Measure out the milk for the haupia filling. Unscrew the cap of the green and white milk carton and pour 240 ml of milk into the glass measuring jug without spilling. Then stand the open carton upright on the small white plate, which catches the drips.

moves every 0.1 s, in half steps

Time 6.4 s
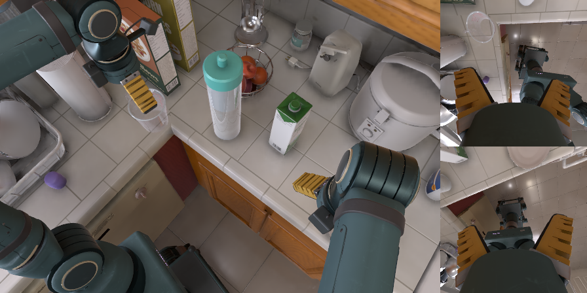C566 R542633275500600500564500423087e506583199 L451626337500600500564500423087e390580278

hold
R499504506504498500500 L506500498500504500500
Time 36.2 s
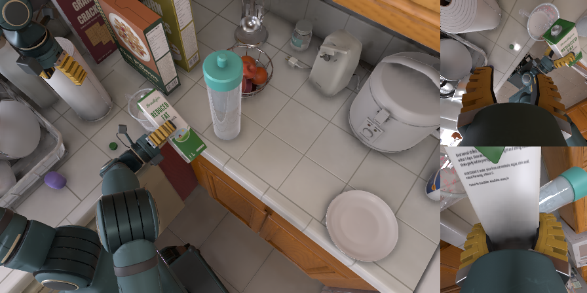C566 R455693349571500570528408471064e456630272 L403638357500600500596500474059e359598285

hold
hold
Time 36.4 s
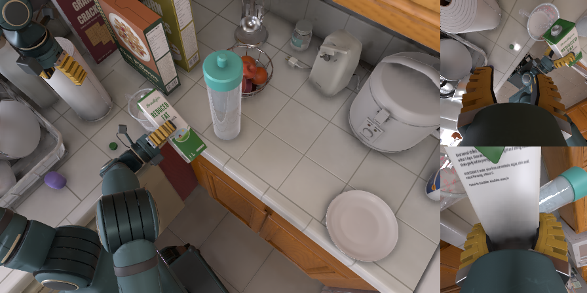C566 R455693349571500570528409471064e456630272 L403638357500600500596500474059e359598285

hold
hold
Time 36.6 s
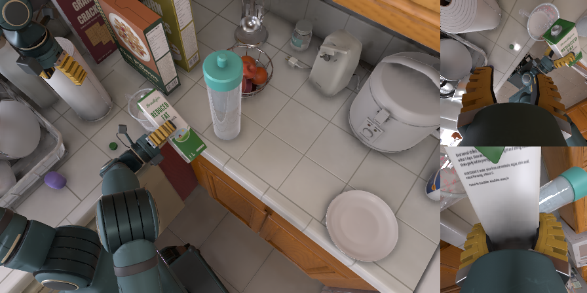C566 R455693349571500570528408471064e456630272 L403638357500600500596500474059e359598285

hold
hold
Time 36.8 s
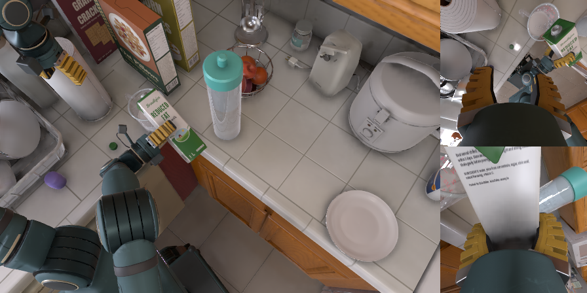C566 R455693349571500570528408471064e456630272 L403638357500600500596500474059e359598285

hold
hold
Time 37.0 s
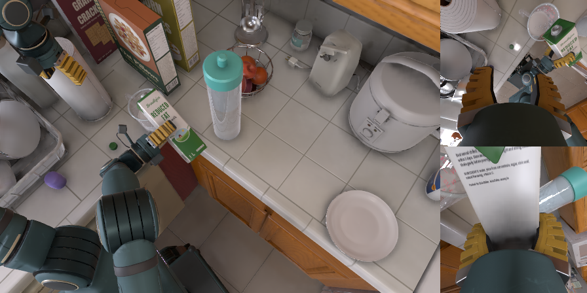C566 R455693349571500570528409471064e456630272 L403638357500600500596500474059e359598285

hold
hold
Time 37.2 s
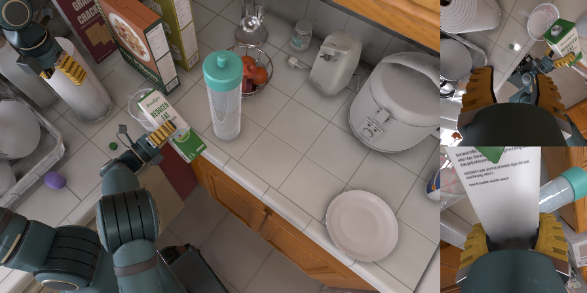C566 R455693349571500570528409471064e456630272 L403638357500600500596500474059e359598285

hold
hold
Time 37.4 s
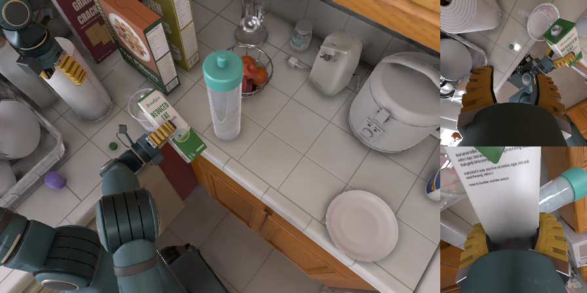C566 R455693349571500570528408471064e456630272 L403638357500600500596500474059e359598285

hold
hold
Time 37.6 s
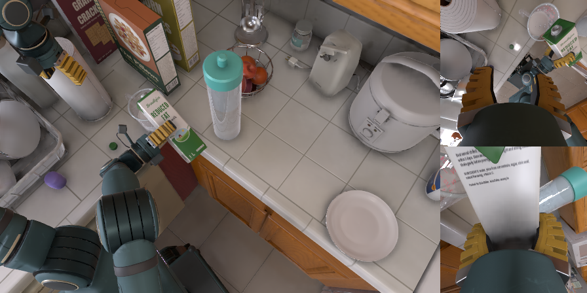C566 R455693349571500570528409471064e456630272 L403638357500600500596500474059e359598285

hold
R497496502505500504500
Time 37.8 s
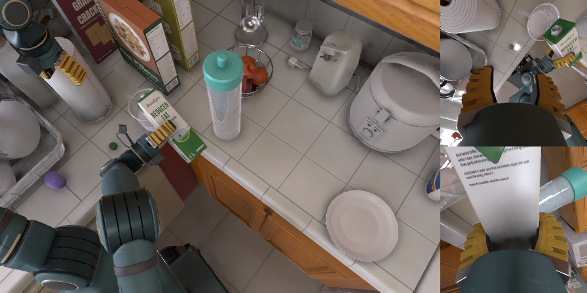C566 R455693349571500570528409471064e456630272 L403638357500600500596500474059e359598285

R495494503511500510500
R493490507517500515500e512504504
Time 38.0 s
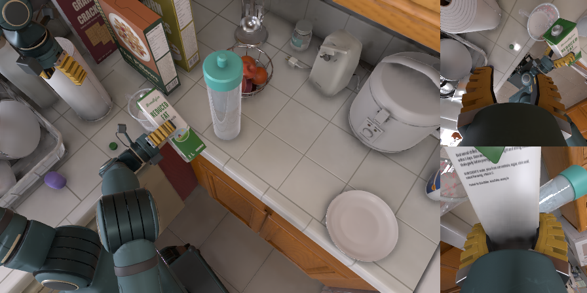C566 R455693349571500570531410469064e456630272 L403638357500600500596500474059e359598285

R494488506523500521500e515504505
R503488498526502526500e517496501
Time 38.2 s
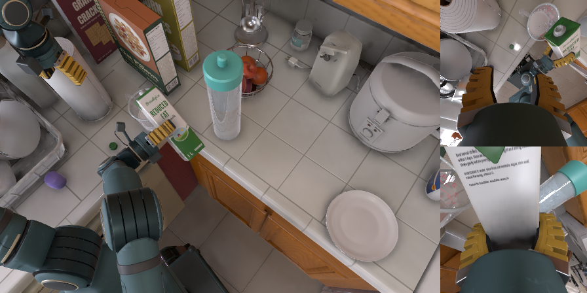C566 R454692350571500570539417461064e458630272 L403638357500600500596500474059e359598285

R516486488528502525500
R532486472528502525500
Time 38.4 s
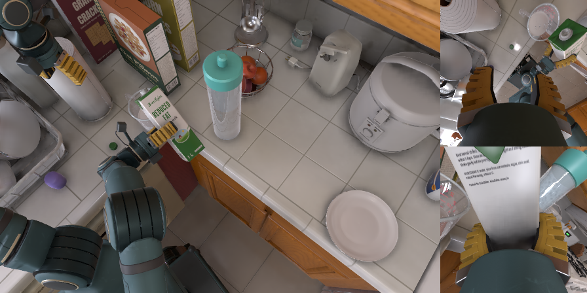C566 R455691349572500570546425452063e460629272 L403638357500600500596500474059e359598285

R545486462528504522500
R550486456529504524500
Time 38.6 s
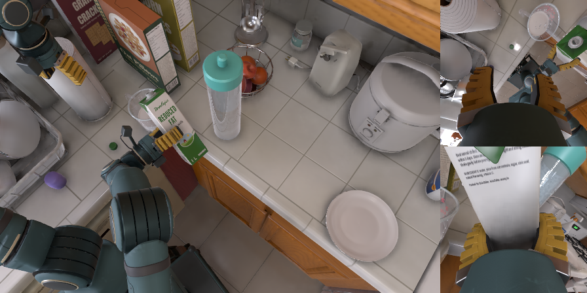C566 R459689345572499569552435445063e464627271 L403638357500600500596500474059e359598285

R550486456529504524500
R550488456528504525500
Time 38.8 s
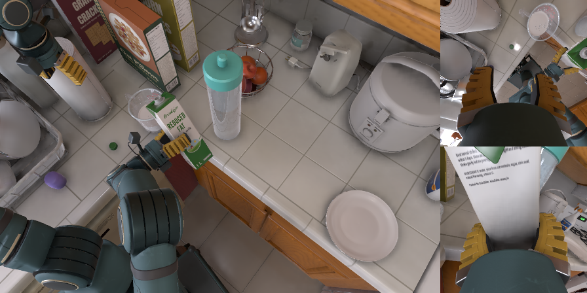C566 R465688341573499568557446438063e468624270 L403638357500600500596500474059e359598285

R550488456528504525500
R551488458529504527500
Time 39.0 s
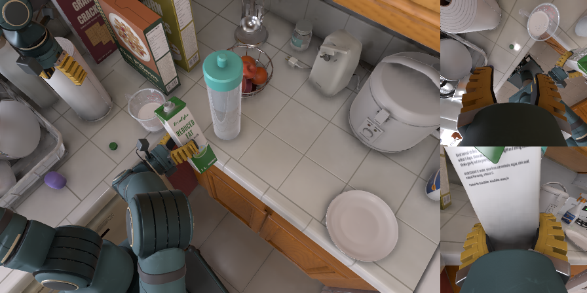C566 R470687336574499567561458432063e473621269 L403638357500600500596500474059e359598285

R553490457531506526500
R552490459529506524500
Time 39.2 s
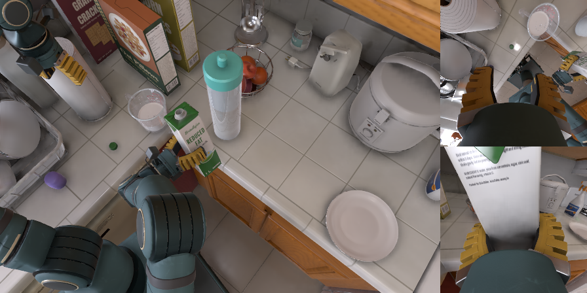C566 R475686332575499566563472428063e478619267 L403638357500600500596500474059e359598285

R552492459528504525500e532476480
R557492459527504523500e533472477
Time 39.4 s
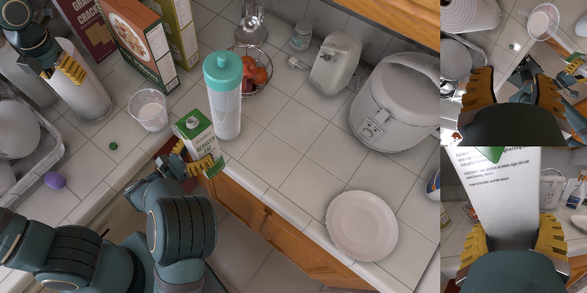C566 R481686328576499565564485425063e482617265 L403638357500600500596500474059e359598285

R565490454522506519500e542474476
R578492451514506510500 L500500500
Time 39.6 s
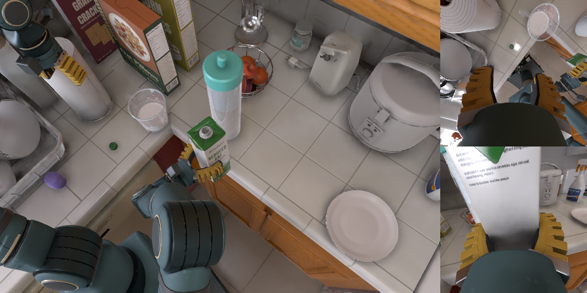C566 R487685323577500563563497423063e486614263 L403638357500600500596500473059e359598285

R593494445505508504500
R602496444500508500500
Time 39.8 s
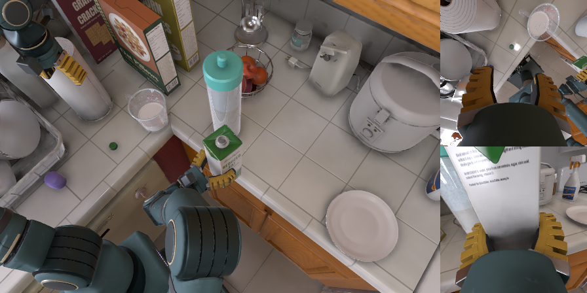C566 R496684317579500562562500421063e492612260 L403639357500600500596500474059e359598286

R600494445500508500500
R602498447500508500500
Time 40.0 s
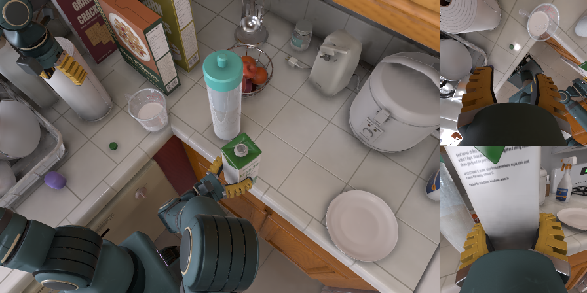C566 R507684312580500560560500420063e498610256 L403638357500600500596500474059e359598286

R604498448500508500500
R603498449499508498500
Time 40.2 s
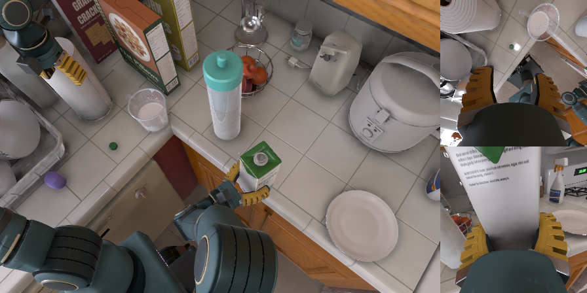C566 R518684307582500557557500418063e503608252 L403638357500600500596500474059e359598286

R602498447500508500500
R602498447500508500500e555492453
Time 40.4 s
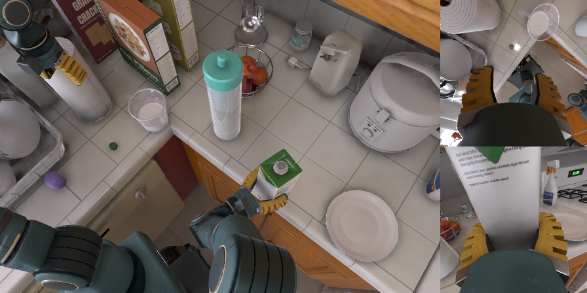C566 R528684301583500555555499417063e508606247 L403638357500600500596500474059e359598286

R603498449502508499500
R605498449500508500500
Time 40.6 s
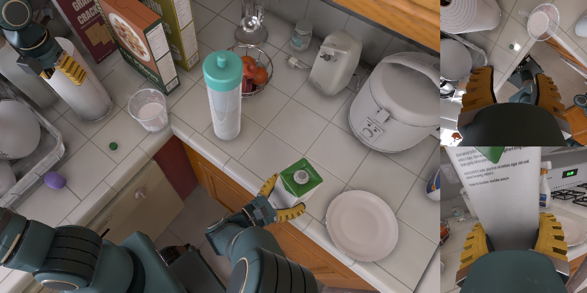C566 R536684297585500553553500415063e514606242 L403638357500600500596500474059e359598286

R606498454500506500500
R608498457500506500500
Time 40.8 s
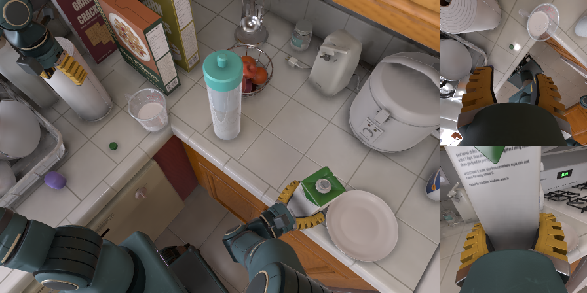C566 R550684291586500551551500414063e519605237 L403638357500600500596500474059e359598286

R609498463500508500500
R612498474500508500500
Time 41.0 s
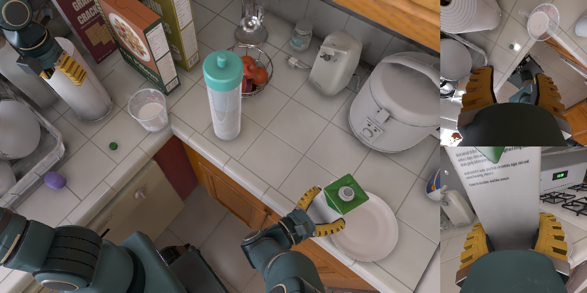C566 R561684287587500549549500413063e523605233 L403638357500600500596500474059e359598285

R613498480500508500500
R611500484500508500500
